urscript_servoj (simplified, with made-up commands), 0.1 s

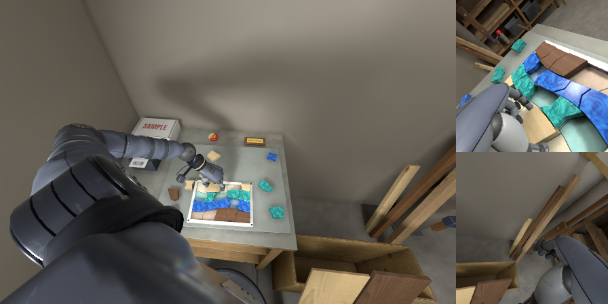R joints 52 73 -25 118 -109 90 -146, 487 -363 438, 0 0 -100, 100 0 0, 96, tips 15 -12 123, 21 106 124, 4 106 125, -13 107 122, -28 104 102. L joints 9 71 -49 96 108 -34 -75, 365 344 32, 0 0 -100, -40 91 0, 39, tips 15 -10 124, 15 -83 125, 6 -45 68, -10 -42 60, -22 -40 54. Torso joints 830. Head 40 50. Camera 109 50 737, 49 41 -77, 64 -77 0
right: servoj([0.9106, 1.2678, -0.4430, 2.0639, -1.9055, 1.5675, -2.5417])
right: rq_move(0)
right: set_thumb([0.015, -0.012, 0.123])
right: set_index([0.021, 0.106, 0.124])
right: set_middle([0.004, 0.106, 0.125])
right: set_ring([-0.013, 0.107, 0.122])
right: set_little([-0.028, 0.104, 0.102])
left: servoj([0.1515, 1.2406, -0.8557, 1.6715, 1.8790, -0.5979, -1.3145])
left: rq_move(150)
left: set_thumb([0.015, -0.010, 0.124])
left: set_index([0.015, -0.083, 0.125])
left: set_middle([0.006, -0.045, 0.068])
left: set_ring([-0.010, -0.042, 0.060])
left: set_little([-0.022, -0.040, 0.054])
set_torso([0.830])
set_head([0.6989, 0.8726])

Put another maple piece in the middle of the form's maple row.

left: servoj([0.1558, 1.2835, -0.8374, 1.7119, 1.9006, -0.6355, -1.3292])
left: rq_move(161)
left: set_thumb([0.015, -0.014, 0.124])
left: set_index([0.015, -0.079, 0.125])
left: set_middle([0.006, -0.044, 0.074])
left: set_ring([-0.010, -0.040, 0.066])
left: set_little([-0.021, -0.040, 0.059])
